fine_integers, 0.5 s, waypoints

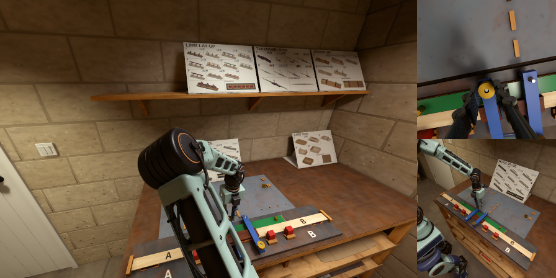R 444 -92 87, 0 0 -100, 6 -100 0, 27. Base. Camera 11 114 691, 90 -21 -39, -23 -97 0
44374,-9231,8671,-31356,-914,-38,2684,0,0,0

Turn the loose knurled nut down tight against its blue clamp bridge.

44262,-9286,8713,-28368,13601,-25,1595,-48,31,-1
